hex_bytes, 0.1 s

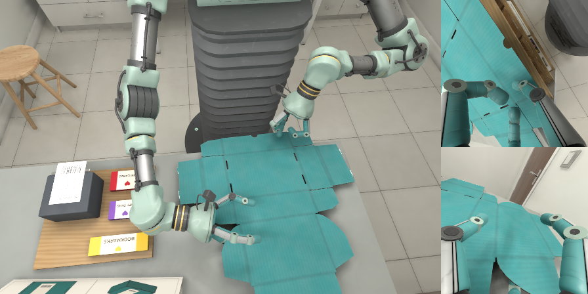R 75 614 99, 98 17 -10, -11 5 -99, 100, tips 0 -58 147, 50 29 147, -51 29 147. L 199 669 396, -32 88 -36, -3 37 93, 12, tips 0 4 149, 16 -9 109, -16 -10 108. Base. Camera 697, 1 89 46, 100 -1 0

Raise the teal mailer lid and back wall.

7FD8037FC8008008004BA80080080080080080080080080081F7788408DE8117C6EDB8007E47F2800800800800800800800800800
